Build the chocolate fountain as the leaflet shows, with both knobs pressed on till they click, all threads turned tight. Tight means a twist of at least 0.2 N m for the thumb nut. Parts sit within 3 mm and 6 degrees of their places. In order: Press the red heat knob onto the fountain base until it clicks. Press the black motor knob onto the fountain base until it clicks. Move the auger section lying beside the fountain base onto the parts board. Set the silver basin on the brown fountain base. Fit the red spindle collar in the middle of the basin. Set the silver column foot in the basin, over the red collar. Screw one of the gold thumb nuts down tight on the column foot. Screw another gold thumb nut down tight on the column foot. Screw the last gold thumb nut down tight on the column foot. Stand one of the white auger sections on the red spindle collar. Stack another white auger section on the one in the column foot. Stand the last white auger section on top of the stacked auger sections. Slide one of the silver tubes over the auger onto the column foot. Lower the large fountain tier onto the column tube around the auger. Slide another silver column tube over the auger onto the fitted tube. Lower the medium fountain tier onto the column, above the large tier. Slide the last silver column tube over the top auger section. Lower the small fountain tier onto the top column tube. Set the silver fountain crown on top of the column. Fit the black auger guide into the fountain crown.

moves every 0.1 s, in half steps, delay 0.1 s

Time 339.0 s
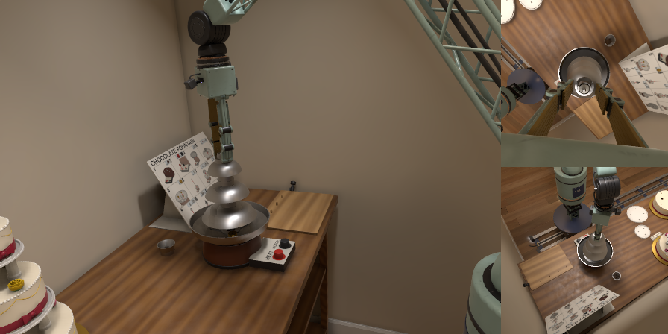C519 R472577519500600500461500592060e552437452

R476450503
R457468507
R437494509
R419526513
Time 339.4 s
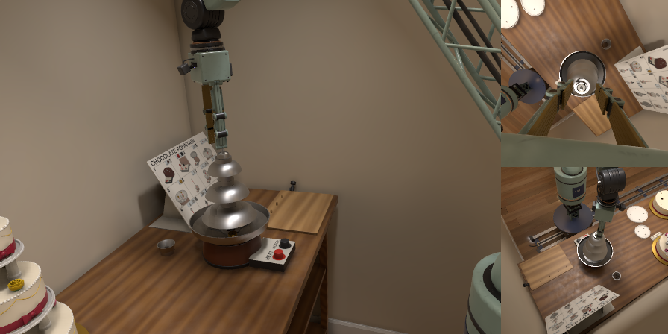C519 R466567520500600500461500592060e549439452

R411550514500500500514
R409568515
R413578514
R419584513
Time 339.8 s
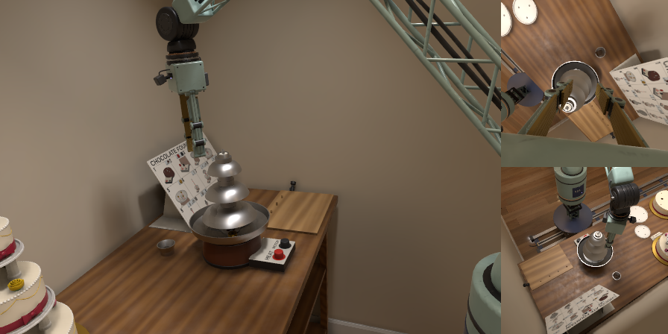C519 R448578522502600500461501592074e533452459

R425588511
R431592510
R433596512
R439600511
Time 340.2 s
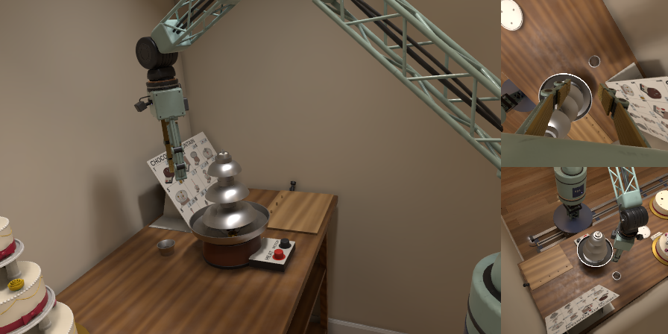C519 R432596525502600499461501592074e519468464

R445602509
R453606508
R458606507
R468600505
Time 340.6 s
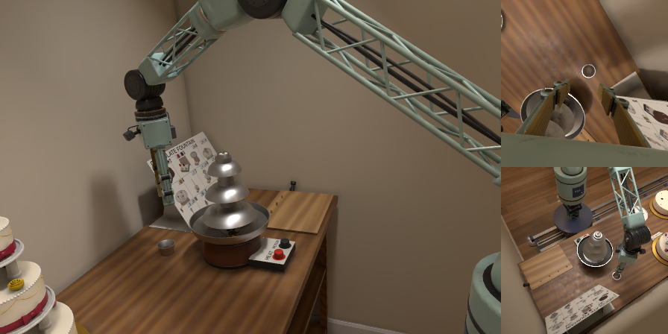C519 R422614526502600499461501592074e510480468

R478590504
R488576502
R494564501
R498550500
